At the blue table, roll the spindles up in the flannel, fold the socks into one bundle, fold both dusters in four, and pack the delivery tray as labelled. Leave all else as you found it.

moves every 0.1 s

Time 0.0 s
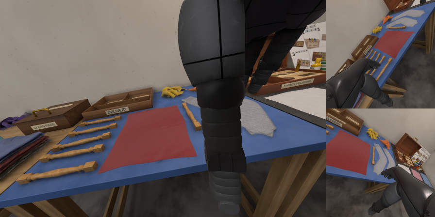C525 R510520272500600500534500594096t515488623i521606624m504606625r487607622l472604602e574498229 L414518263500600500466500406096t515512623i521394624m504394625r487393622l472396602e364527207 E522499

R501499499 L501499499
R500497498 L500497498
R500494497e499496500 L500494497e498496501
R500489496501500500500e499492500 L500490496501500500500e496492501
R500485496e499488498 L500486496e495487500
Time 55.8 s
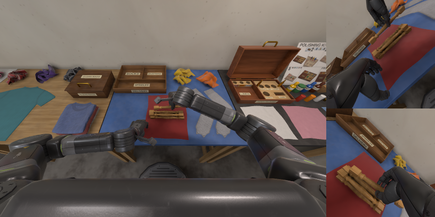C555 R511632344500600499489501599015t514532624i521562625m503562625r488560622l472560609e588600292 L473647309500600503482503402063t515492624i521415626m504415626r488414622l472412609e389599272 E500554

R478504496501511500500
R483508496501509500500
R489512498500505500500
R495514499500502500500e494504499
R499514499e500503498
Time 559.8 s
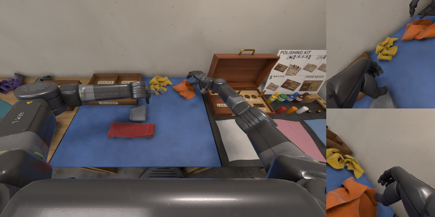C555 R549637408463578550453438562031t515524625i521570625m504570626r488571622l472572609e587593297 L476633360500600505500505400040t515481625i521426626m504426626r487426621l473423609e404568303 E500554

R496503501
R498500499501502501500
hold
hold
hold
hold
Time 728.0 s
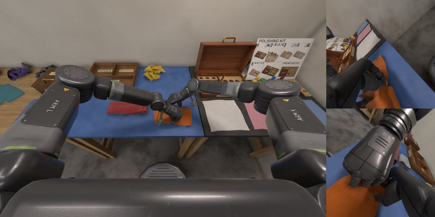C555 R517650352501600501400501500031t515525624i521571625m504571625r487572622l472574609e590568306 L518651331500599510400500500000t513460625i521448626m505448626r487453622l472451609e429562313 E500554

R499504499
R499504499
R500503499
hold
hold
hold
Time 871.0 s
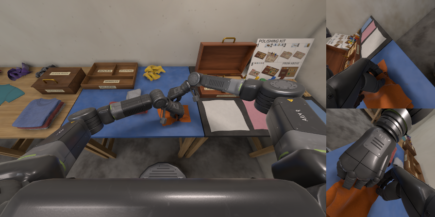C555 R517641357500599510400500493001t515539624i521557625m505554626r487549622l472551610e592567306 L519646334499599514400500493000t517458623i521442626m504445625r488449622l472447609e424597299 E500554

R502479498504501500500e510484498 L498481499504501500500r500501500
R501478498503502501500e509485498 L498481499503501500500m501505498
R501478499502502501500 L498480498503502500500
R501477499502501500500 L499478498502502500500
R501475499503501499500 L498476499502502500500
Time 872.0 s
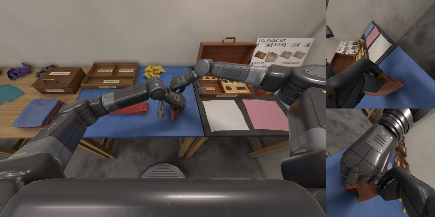C555 R518620357500598519400500498001t515539624i521557625m505554626r487549622l472551610e600554303 L518626334499597522400500497000t517458623i522442626m504445625r488450622l472448609e421589303 E500554

R499499499
hold
hold
L500499499501500500500
hold
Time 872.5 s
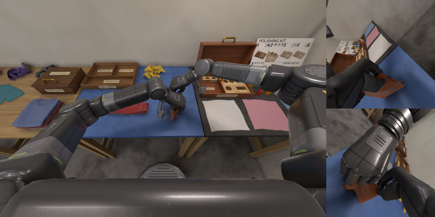C555 R518620357500598519400500498001t515539624i521557625m505554626r487549622l472551610e600554303 L518626334499597523400499497000t517458623i522442626m504445625r488450622l472448609e421589303 E500554

hold
hold
hold
hold
hold
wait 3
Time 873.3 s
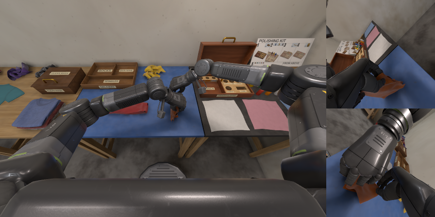C555 R518620357500598519400500498001t515539624i521557625m505554626r487549622l472551610e600554303 L518626334499597523400499497000t517458623i522442626m504445625r488450622l472448609e421589303 E500554

R501492498 L501491498500501500500
R504486496500501500500e506490496 L504485497
R507485495e509488494 L508485495500501499500
R511489493500501500500 L511489493500501499500e508495505
R515493491 L516493490500501500500
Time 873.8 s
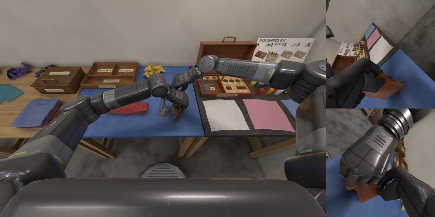C555 R521615355500598519400500499001t515539624i521557625m505554626r487549622l472551610e603549301 L521621333500597522400500499000t517458623i522442626m504445625r488450622l472448609e423586305 E500554

R521494489 L522494489
R527499486 L527500485
R531498484 L530499484
R531498484 L530498483
R528499485 L528498485
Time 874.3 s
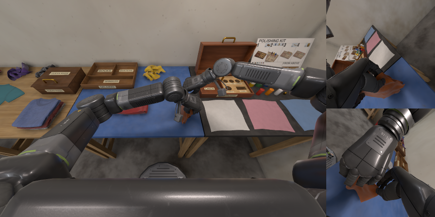C555 R536614348500598519400500499001t515539624i521557625m505554626r487549622l472551610e614550291 L536620326500597522400500499000t517458623i522442626m504445625r488450622l472448609e436587307 E500554

R524500488 L524500488
R521500490 L521500490
R520501490 L520501491
R519502491e511500485 L519502491
R518502492e509499487 L518503491
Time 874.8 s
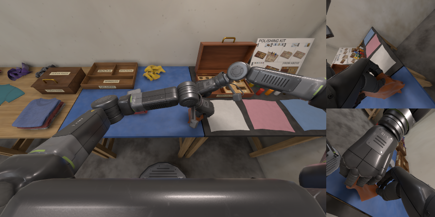C555 R548616343500598519400500499001t515539624i521557625m505554626r487549622l472551610e622551281 L548621321500597523400500499000t517458623i522442626m504445625r488450622l472448609e448588307 E500554

R515502493 L515503492e514495501
R510504494 L510503494e509492504
R506504496 L506503497501500499500e505492504
R501505498500500499500 L501505498501500498500
R498506499500501498500 L498506499500500497500
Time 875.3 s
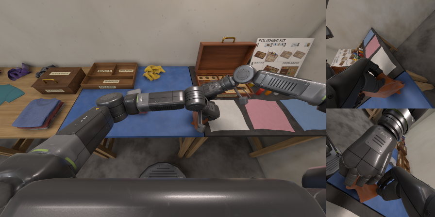C555 R553618341500598519400500499001t515539624i521557625m505554626r487549622l472551610e624552278 L553624319501597523400501499000t517458623i522442626m504445625r488450622l472448609e451585308 E500554

R495508499500500497500 L495508499
R493509499 L494509499500500497500
R493508499500500498500 L493509499500500497500
R493507499500501498500 L493507499500500497500
R491505499500500497500m500492497 L492504499500501497500
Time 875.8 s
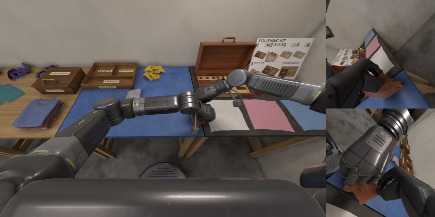C555 R551623341504598519400504500001t515539624i521557625m505554626r487549622l472551610e622553281 L551628319505597523400506499000t517458623i522442626m504445625r488450622l472448609e447590306 E500554

R490504499500500497500 L491503499500501496500
R488501499500500497500 L489502499499500495500
R486501499500500497500e491493512 L488502499499500495500
R485502499499500496500e490493513 L487502499499500495500
R485502499499500496500 L488502499499500496500
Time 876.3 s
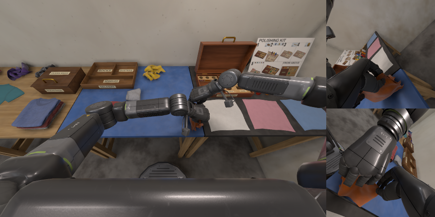C555 R546624341509598518400509499001t515539624i521556625m504554626r487549622l472551610e618550287 L547630318513597522401513500000t517458623i522442626m504445625r488450622l472448609e438593304 E500554

R490501499 L492500500
L496500499
R500499499
hold
hold
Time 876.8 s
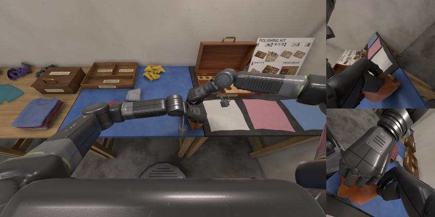C555 R543625341512598517401512499001t515539624i521556625m504554626r487549622l472551610e616550288 L544630318515597521401516500000t517458623i522442626m504445625r488450622l472448609e435594303 E500554

hold
R490503499499501498500 L492503500499500496500
R482507499498501495500 L485507499498500492500
R477511500498500494500 L481511499498500491500
R477512500498500494500 L481511500498500492500
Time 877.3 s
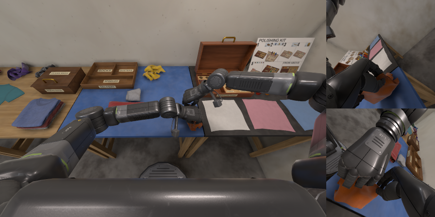C555 R538627341516597515401516500001t515539624i521556625m504554626r487549622l472551610e611550294 L541633318522596519403523500000t517458623i522442626m504445625r488450622l472448609e428597300 E500554

R480513499498501494500 L483512500498501493500
R484513499499501495500 L486511499498501493500
R485512499499500496500 L488511499498500493500
R485512499499500496500 L487511499499500494500
R485512499499500495500 L487510499499501494500
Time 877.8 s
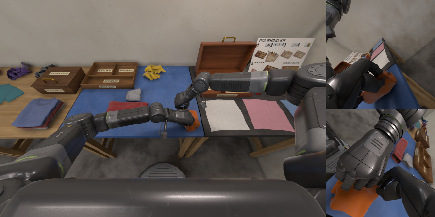C555 R529635341526596512404526500001t515539624i521556625m504554626r487549622l472551610e601552302 L533640318535592516407536499000t517458623i522442626m504445625r488450622l472448609e418600294 E500554

R486512499499500495500e480501512 L488510499498501494500
R486512499499501496500e480502511 L488511500498501494500
R487512499499501497500e481504510 L488510499499501495500
R487513499498500497500 L488511499499500496500
R487512499498500497500 L489510499499500496500
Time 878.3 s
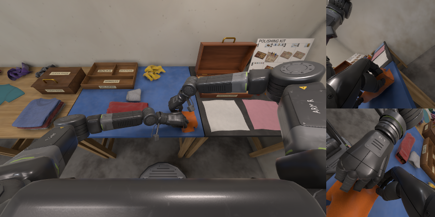C555 R523642341533594509406533500001t515539624i521556625m504554626r487549622l472551610e590555308 L528646318544589513410544500000t517458623i522442626m504445625r488450622l472448609e412599292 E500554

R488510499499501497500 L489509500499501496500
R489510499499501496500 L490508500499501495500e493506490
R489509499 L491506499499501496500
R489508499499500498500 L490504499499501497500
R490506500499500498500 L491503499499501497500
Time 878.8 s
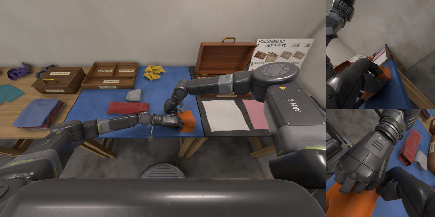C555 R516649341538592506408538500001t515539624i521556625m504554626r487549622l472551610e582558311 L522650318551585510414551500000t517458623i522442626m504445625r488450622l472448609e408603286 E500554

R491505499 L492503499499500497500
R495503499500501499500 L495502499
hold
hold
hold
hold
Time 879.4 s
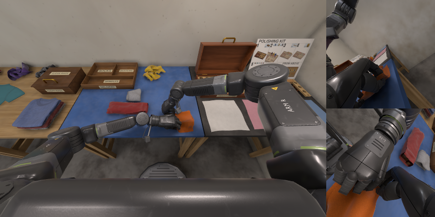C555 R514651341540591505408540500001t515539624i521556625m504554626r487549622l472551610e578559312 L520651318553584509416554499000t517458623i522442626m504445625r488450622l472448609e407606282 E500554

hold
R501499500 L501500499
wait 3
Rt502518493i500492497m500494497r500502500l500502500 L500499499t500488495i499511496m500504498r500498500l500498500
R500498499t501506497i500500499m500502498r500508501l500506500 L500498499t499499499i499503498m500497499r499492501l499492501
R500497499500499500500t500492499i500508500m500510499r500516501l499517501 L500497499t498511501i499493499m500490500r500485501l500485500
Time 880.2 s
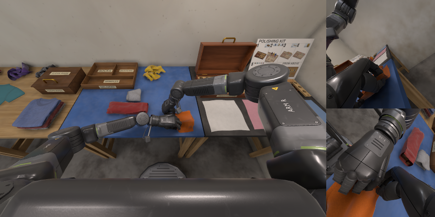C555 R514651341540591505408540500002t515539624i521556625m504555626r487552622l472553610e579559312 L520651318553584509416554499000t517459623i522442626m504445625r488448622l472446610e407606282 E500554

R500497499t500487500i500511501m500513499r500512500l500513500 L500497499500501501500t498516502i499490500m500489500r500488500l500488500
R500497499500500501500t500485501i500511501m500512500l500511499 L499496499t499517501i500489500m500490500r501493499l501490499
R499496499t500491501i500506501m500506501r500506499l501506499 L498495500t500509500i500494500m500495500r500494499l501494500
R498495499500500501500t500497500i500502500m500501500 L496495500t500502500i500499500
R496493499m500499500 L494493499l500498500
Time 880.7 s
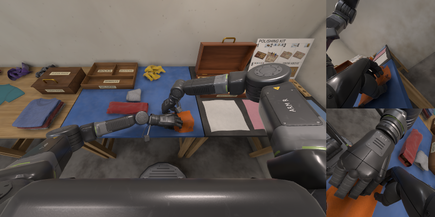C555 R514649341539592505408539500028t515525624i521569626m504569626r487567621l472570609e579559312 L519650318553585509415553500028t515475624i521432625m504432625r488433621l473430610e406604283 E500554

R495491500500500501500i500499500 L490492499
R494489500500500502500 L487491500
R494488501500500504500 L486489499499499501500
R495486504499501505500 L485486498498499503500
R495485507499502506500 L483483499e483478506
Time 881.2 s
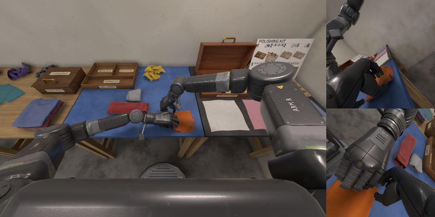C555 R511644342534594505406534500027t515526624i521568626m504568625r487568621l473570609e580557312 L513645318551586508414551499027t515474624i521432625m504432625r487432621l472430609e400599283 E500554

R495484509499502506500 L481481500499500503500e482477504
R496483510500502506500 L480481500498499504500
R498483512500502506500 L480482499498499504500
R500484514499503507500 L480483499498498503500
R501485515499504507500e504499499 L482484499498496504500
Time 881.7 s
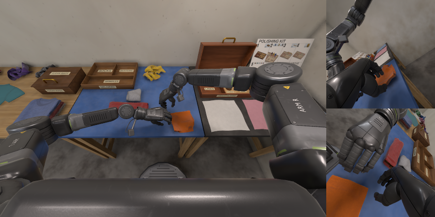C555 R508635349523597502403523503027t515526624i521568626m504568625r487568621l473570609e583557311 L502636318546589507411546495027t515474624i521432625m504432625r487432621l472430609e390588283 E500554

R502485517499505507500 L482485500498495505500
R502485520499505507500 L482485500497495505500
R503486523499505507500 L482486500497495504500
R503487523499505507500 L484486500498495504500
R502491514500503505500 L490491500498497503500
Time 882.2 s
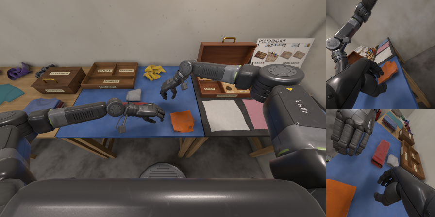C555 R509629359512599499401512511027t515526624i521568626m504568625r487568621l473570609e584559311 L492629319539592507409539486027t515474624i521432625m504432625r487432621l472430609e383577281 E500554

R501496504 L497496499499499501500
hold
hold
hold
hold
B503501500
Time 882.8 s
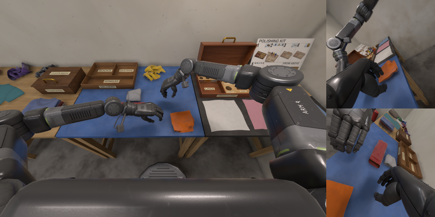C555 R509627361509600499401509513027t515526624i521568626m504568625r487568621l473570609e584559311 L490627319537593506409537484027t515474624i521432625m504432625r487432621l472430609e382576281 E500554

B511505500
B522510500
B533514500
B543518500
L498501504 B550521500
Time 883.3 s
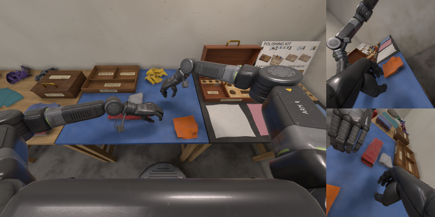C555 R509627362508600499401508513027t515526624i521568626m504568625r487568621l473570609e584559312 L490627320537593507409537484027t515474624i521432625m504432625r487432621l472430609e382576283 E500554

B553523500
B554523500
B551522500
B548521501
B540517501
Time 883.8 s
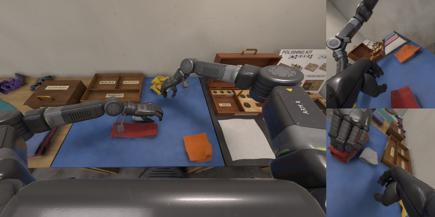C555 R509628361509600498401509513027t515526624i521568626m504568625r487568621l473570609e583559312 L491628318537593506409538484027t515474624i521432625m504432625r487432621l472430609e381576283 E500554

B531513500
B521509500
B509504500
hold
hold
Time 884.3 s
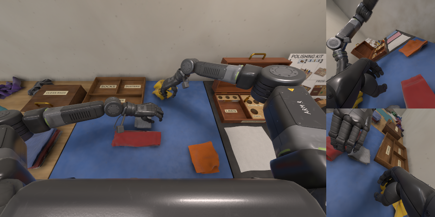C555 R509627360509600499401509513027t515526624i521568626m504568625r487568621l473570609e586559309 L491627318537593506409538484027t515474624i521432625m504432625r487432621l472430609e382576280 E500554

hold
hold
hold
hold
hold
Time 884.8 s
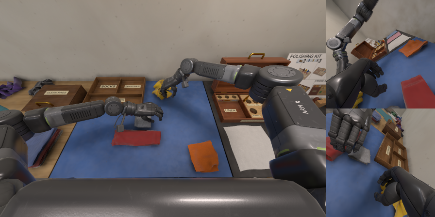C555 R509628361509600498401509513027t515526624i521568626m504568625r487568621l473570609e584559310 L490628319537593506409538484027t515474624i521432625m504432625r487432621l472430609e382576281 E500554

hold
hold
hold
R510499503500506501500 L498497509500494501500
R519499507501513502500 L496495519499488502500
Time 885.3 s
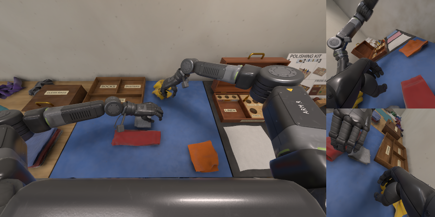C555 R510627362508600498402508516027t515526624i521568626m504568625r487568621l473570609e586559310 L490627320536593507409537481027t515474624i521432625m504432625r487432621l472430609e382575281 E500554

R524499509501516502500 L496493523499486502500
R523499509501515502500 L496494522500486502500
R521499509501515502500 L495495521500486502500
R519499509502515502500 L495495521499486501500
R518498509502515502500e512492494 L495495521499486501500
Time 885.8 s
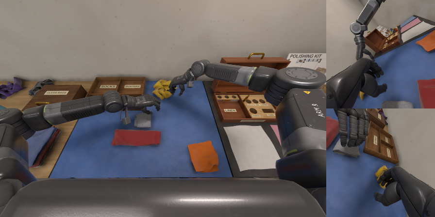C555 R521628367504600499410504543027t515526624i521568626m504568625r487568621l473570609e595558306 L487625333530594515416534457027t515474624i521432625m504432625r487432621l472430609e383576282 E500554

R517499509501515503500 L494496520500486502500
R516499509501515503500 L494497520500486502500
R515499509501515502500 L494498520500486502500
R513498509502515502500 L494498519499486501500
R513500508503514502500 L494499519499487501500
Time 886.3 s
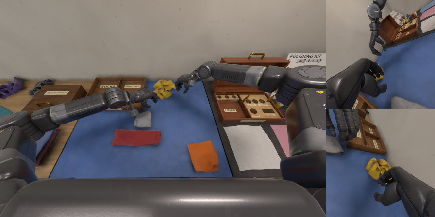C555 R529628373499600501426499567027t515526624i521568626m504568625r487568621l473570609e599554303 L483624344523595520429531437027t515474624i521432625m504432625r487432621l472430609e385581282 E500554

R512501508504513502500 L494499519499488501500
R511501509505514502500e503492498 L494499519500489501500
R511502509505514502500 L493499518500489501500
R510503508504514503500 L493499517499488501500
R509504508504513503500 L493500516499488501500
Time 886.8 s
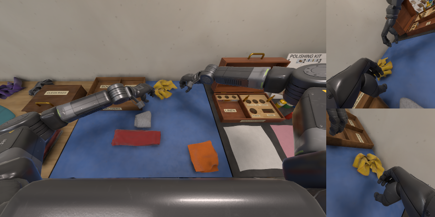C555 R535629378497600508442491581027t515526624i521568626m504568625r487568621l473570609e601553302 L480624354518596523442529424027t515474624i521432625m504432625r487432621l472430609e389585284 E500554

R509504509504513503500 L493500517500488501500e508503507
R508504509504514502500 L492500517500488501500
R507504509504514502500 L492500517499488501500
R506504510504514503500 L493501516499489501500
R505504509504513503500 L493501514499489501500
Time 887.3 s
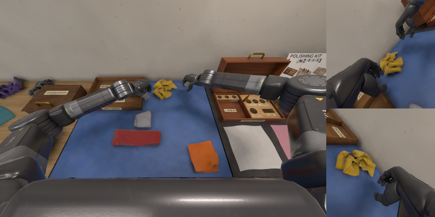C555 R539632384494598517467482593027t515526624i521568626m504568625r487568621l473570609e603561301 L475625364511597524462526411027t515474624i521432625m504432625r487432621l472430609e394587288 E500554

R503502505503509501500 L495500508500493500500
R501500501502503500500 L498499502
hold
hold
hold
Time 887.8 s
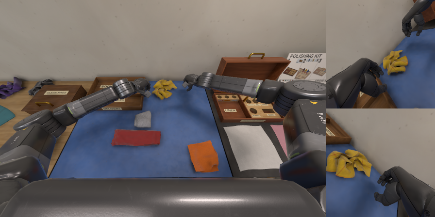C555 R540632385495598520475479594027t515526624i521568626m504568625r487568621l473570609e602564300 L474625367509597524467526409027t515474624i521432625m504432625r487432621l472430609e395588288 E500554

hold
hold
R499499498
hold
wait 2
R505498498500499500500 L514502507498501501500
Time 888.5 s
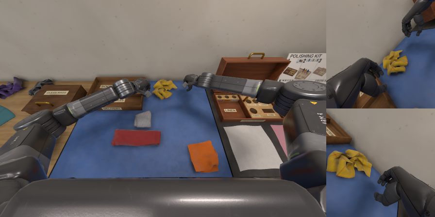C555 R540632385495598520474479594027t515526624i521568626m504568625r487568621l473570609e602564300 L474625367509597524467526409027t515474624i521432625m504432625r487432621l472430609e395588288 E500554

R511496497500498500500e506492497 L528505515496502502500
R514496497500497500500 L535507518495503503500
R513496497500497500500 L533507518495503502500
R511497496499497500500 L530507516496503502500
R510496496500497500500 L527507515496503502500
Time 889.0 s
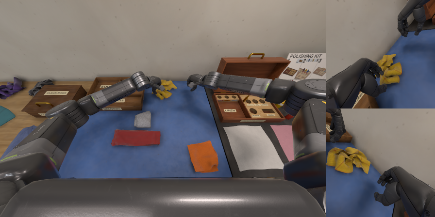C555 R546631384494598520470479593027t515526624i521568626m504568625r487568621l473570609e606561297 L491630376506599515461516409027t515474624i521432625m504432625r487432621l472430609e412588300 E500554

R510497496500497500500 L525508514496503502500
R510498496500497500500 L523507513496503502500
R510498497499497500500 L522508512495503502500
R510498497499496500500 L521509513495502502500
R510499497499496499500 L520509512496502503500
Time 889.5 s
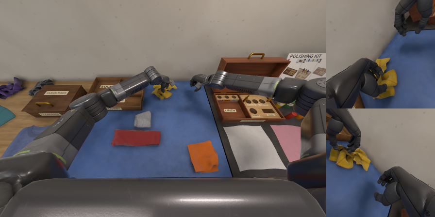C555 R552631383492598518464480591027t515526624i521568626m504568625r487568621l473570609e609558295 L502635383503600505457506410027t515474624i521432625m504432625r487432621l472430609e430585307 E500554

R509499496499497499500 L519509511496502503500
R508498496499497499500 L517508511495502502500
R508498497499497500500 L515509510495502502500
R507499498499496500500 L512509508496502502500
R505499498499496499500 L509510505496502503500e534488502
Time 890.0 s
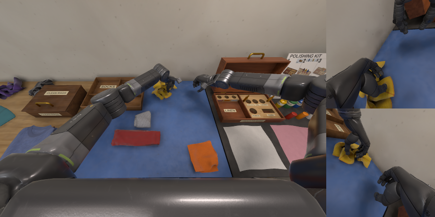C555 R556631381492598516459482589027t515526624i521568626m504568625r487568621l473570609e610553294 L511640388498600496453496412027t515474624i521432625m504432625r487432621l472430609e449582309 E500554

R502498498e497491503 L505511503497502502500e529489502
R501498498500499500500e498494502 L502509503
R500498498500499500500e500500500 L501510501499500500500
R500498498500499500500e501503499 L501509500
L500505499
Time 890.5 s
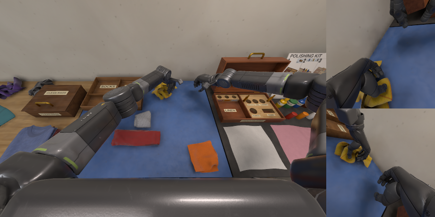C555 R558631381492599515456483588027t515526624i521568626m504568625r487568621l473570609e610551294 L513647390496600492451491413027t515474624i521432625m504432625r487432621l472430609e461579309 E500554

R499499498 L499501498
hold
hold
hold
hold
L498498498
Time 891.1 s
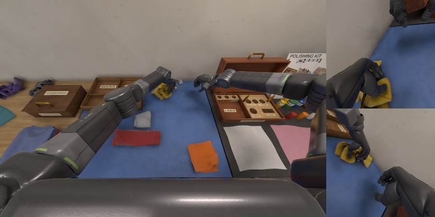C555 R558631381492599515456483588027t515526624i521568626m504568625r487568621l473570609e610552294 L513647390496600492451491413027t515474624i521432625m504432625r487432621l472430609e462579308 E500554

R498498498 L497498497
R498498498 L497498497
hold
hold
L499502499
